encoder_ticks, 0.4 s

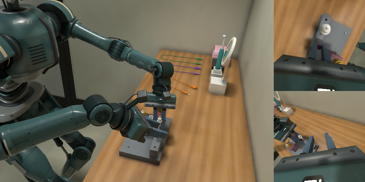R joints 68 62 -68 105 -107 38 8, 585 -217 208, 68 48 -56, 58 -82 1, 37. L joints 67 3 -62 56 -111 82 -41, 569 -48 82, 3 -35 -94, -100 -7 -1, 15. Torso joints 365. Base. Camera 625 -741 662, -17 83 -53, 98 21 2
2817,2755,1269,3239,835,2482,2138,37,2814,2078,1342,2684,786,2977,1586,15,365,0,0,2048

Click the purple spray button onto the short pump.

2818,2755,1270,3239,836,2484,2139,37,2818,2211,1367,2971,828,3087,1734,10,365,0,0,2048
